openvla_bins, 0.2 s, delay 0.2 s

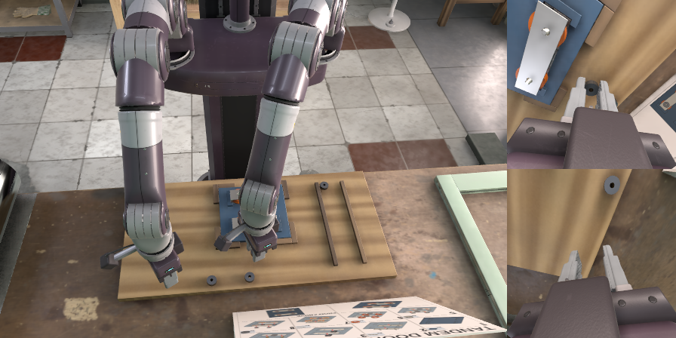R -186 221 852, -3 61 79, 56 66 -50, 35. L 5 189 931, -2 62 78, 45 71 -55, 20. Base. Camera 899, 3 -62 -79

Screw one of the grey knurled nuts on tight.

128 128 128 128 128 128 95 139 100 141 128 104 98 0 128 128 128
